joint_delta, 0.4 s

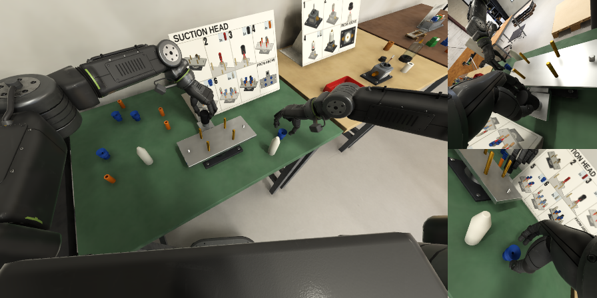R joints 99 69 -117 112 86 -35 0, 496 -246 50, 0 0 -100, 74 68 0, 41, tips 13 12 104, 20 66 106, 5 67 105, -8 34 55, -18 33 50. L joints 88 24 -96 69 127 -70 -74, 543 35 90, -1 0 -100, 35 94 0, 21, tips 15 -23 104, 20 -59 105, 4 -55 105, -8 -34 50, -18 -33 45. Torso joints 702. Base. Camera 125 -6 509, 54 -4 -84, -7 -100 0

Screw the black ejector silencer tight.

R501501500504496499505501t500500500i500500500m500500500r500500500l500500499 L509456483428538416373485t498470486i498519494m501514494r500499499l500499499
